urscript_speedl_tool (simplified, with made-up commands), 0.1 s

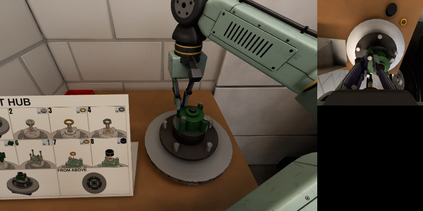R 69 279 352, 0 100 0, 99 0 12, 12. Base. Camera 489, 0 65 76, 100 0 0

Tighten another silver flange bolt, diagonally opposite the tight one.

speedl(in_tool([0.000, 0.000, 0.000, 0.00, 0.00, 2.08]), a=5)
rq_move(242)
set_base([0.000, 0.000, 0.00])
